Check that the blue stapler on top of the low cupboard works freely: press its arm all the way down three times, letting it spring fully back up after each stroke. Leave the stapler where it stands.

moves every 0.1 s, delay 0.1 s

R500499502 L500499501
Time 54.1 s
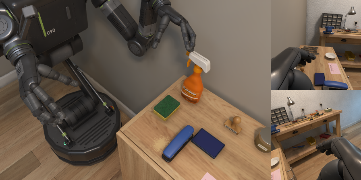C551 R459607331576562483493482402096t515488623i521606624m504606625r487607622l472604602e358609332 L528619394486568428414528542096t515512623i521394624m504394625r487393622l472396602e505669460

Lt507496501i500497499m500499500
Lt537474501i501491496m500491499r500496499
Lt558443487i503475486m500478495r499487495l497496497
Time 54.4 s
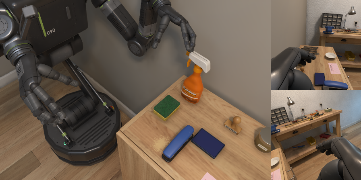C551 R459607332576562483493482402096t515488623i521606624m504606625r487607622l472604602e358609332 L529619393486568428414528542096t519510624i521393624m504393625r487393622l472396602e505668460

L499499502t551418467i505469479m500461482r497472485l494491493
Lt512411453i505470475m500464479r496469480l490484486
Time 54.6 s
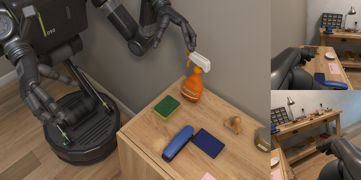C551 R459607332576562483493482402096t515488623i521606624m504606625r487607622l472604602e358609332 L529619393486568428414528542083t563477620i523379617m504378623r487385619l471395602e505668460

Lt487436462m500480487r496478484l491484485
Lt480466480i501496496m501493493r498491492l494492492
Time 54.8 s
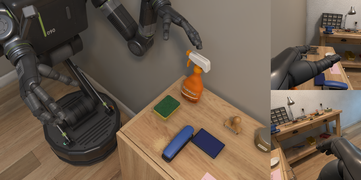C551 R459607332576562483493482402096t515488623i521606624m504606625r487607622l472604602e358609332 L528619394486568428414528542047t576419588i526361602m504352608r484363605l465386595e505669460

Lt489490495i499502502m500501500l497497497
Lt494506506i493525519m500525515r500509508l499501500
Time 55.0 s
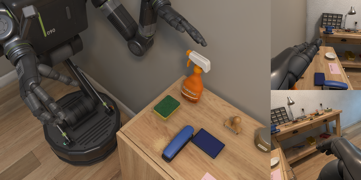C551 R459607332576562483493482402096t515488623i521606624m504606625r487607622l472604602e358609332 L528619394486568428414528542030t562400576i526359601m504350606r483358601l462382591e505669460

Lt492521512i490559528m499572516r502552520l502523512
Lt482535511i492580521m501599482r506592498l510563506
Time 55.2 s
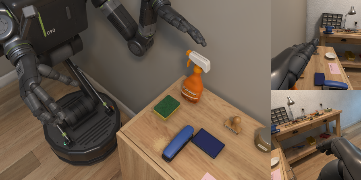C551 R459607332576562483493482402096t515488623i521606624m504606625r487607622l472604602e358609332 L528619394486568428414528542019t558402581i522372612m504364615r483363606l461383592e505669460

Lt471544501i497566507m502578455r507588459l515575477
Lt472536494i500536498m502536454r504550447l512553456
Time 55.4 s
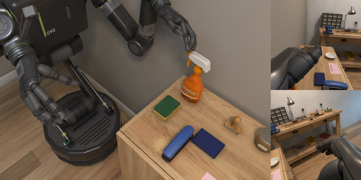C551 R459607332576562483493482402096t515488623i521606624m504606625r487607622l472604602e358609332 L528619394486568428414528542000t547423588i516426629m505439610r488431615l468426605e505669460

Lt480524493
Lt491510496i500503499l503501484
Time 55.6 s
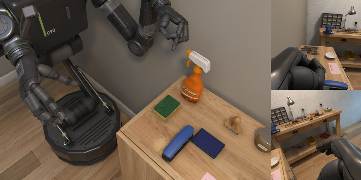C551 R459607332576562483493482402096t515488623i521606624m504606625r487607622l472604602e358609332 L528619394486568428414528542000t529448585i516446626m506456578r490460573l476461569e505669460

Lt497501499i501503499r500500496l501500495
Lt510484509r500500498
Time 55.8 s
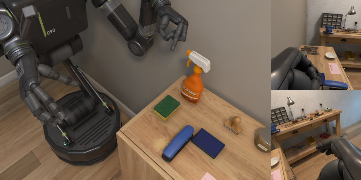C551 R459607332576562483493482402096t515488623i521606624m504606625r487607622l472604602e358609332 L528619394486568428414528542000t523454582i516448626m506457575r490460568l477461561e505669460

Lt510484509
Lt510485508
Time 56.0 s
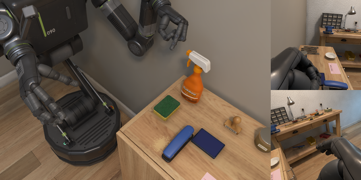C551 R459607332576562483493482402096t515488623i521606624m504606625r487607622l472604602e358609332 L528619394486568428414528542000t528447588i517446626m506457575r490460566l478462560e505669460

Lt511493510
Lt511498511
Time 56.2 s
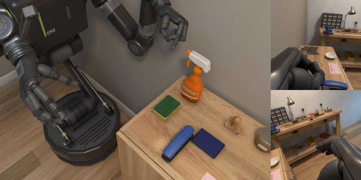C551 R459607332576562483493482402096t515488623i521606624m504606625r487607622l472604602e358609332 L528619394486568428414528542000t534438592i517448626m506457575r490460566l478462560e505669460

Lt511501509i500501500
Lt510502506
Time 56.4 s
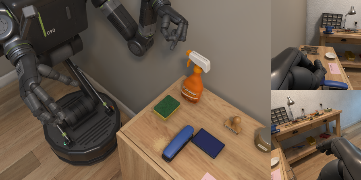C551 R459607332576562483493482402096t515488623i521606624m504606625r487607622l472604602e358609332 L528619394486568428414528542000t542437600i517449625m506457575r490460566l478462560e505669460

Lt510502504
Lt510501502
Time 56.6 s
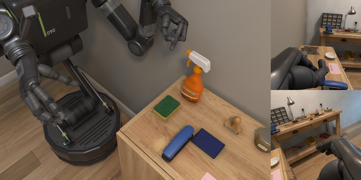C551 R459607332576562483493482402096t515488623i521606624m504606625r487607622l472604602e358609332 L528619394486568428414528542000t548439604i517449626m506457575r490460566l478462560e505669460

Lt509501500
Lt509500499
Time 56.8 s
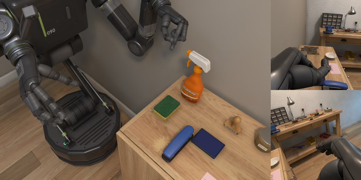C551 R459607332576562483493482402096t515488623i521606624m504606625r487607622l472604602e358609332 L528619394486568428414528542000t554439605i517449626m506457575r490460566l478462560e505669460

Lt509500498
Lt509500498
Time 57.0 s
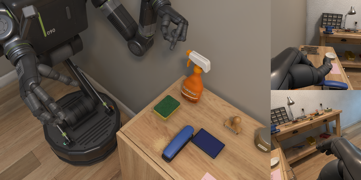C551 R459607332576562483493482402096t515488623i521606624m504606625r487607622l472604602e358609332 L528619394486568428414528542000t559440605i517449626m506457575r490460566l478462560e505669460

Lt508500497
Lt508500496
